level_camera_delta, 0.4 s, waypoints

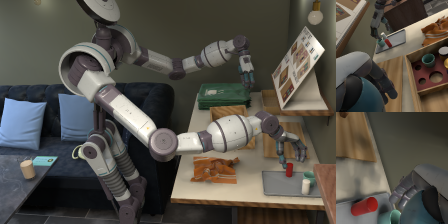R 473 912 1258, 16 94 -30, 87 1 49, 68, tips 21 14 153, 30 102 155, 6 102 155. L 387 770 1854, 0 100 0, -20 0 98, 30, tips 21 -33 153, 30 -83 155, 6 -83 155. Base. Camera 1025, -4 44 90, 100 9 0

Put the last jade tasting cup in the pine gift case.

R567510469499500499501t500500500i500500500m500500500 L500501500500500500500t500500500i500500500m500501500
